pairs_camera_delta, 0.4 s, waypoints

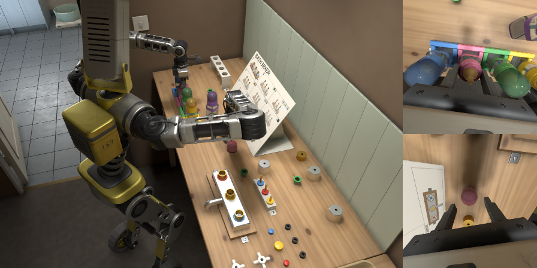R 133 13 1422, 2 72 69, -82 41 -39, 64. L -89 -234 1623, 3 72 69, 17 68 -72, 49. Base. Camera 1076, -3 -72 -69

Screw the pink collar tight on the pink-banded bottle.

R: position x=+0 y=+0 z=+0 | L: position x=+0 y=+1 z=+1 rotation rx=-0.1 ry=+0.0 rz=+0.0 grip=+15 | base forward=+0 left=+0 turn_left=+0.0
